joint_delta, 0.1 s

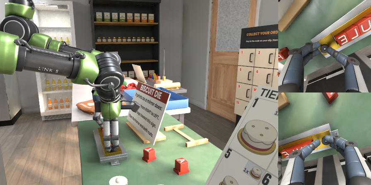R joints -27 -13 88 40 -59 105, 332 -22 47, 0 0 -100, -6 -100 0, 17, tips 0 -20 144, 12 9 142, -12 20 146. L joints -2 -16 91 35 -95 59, 300 150 46, 0 -1 -100, -50 -87 0, 17, tips 0 14 142, 12 -19 146, -12 -20 146. Torso joints 803. Base. Camera 344 -605 328, 12 97 -21, 99 -13 -2

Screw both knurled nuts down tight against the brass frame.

R502499495503503495524t500492501i500522505m500508501 L498500495498502498525t500519505i500493501m500494501 B500500500
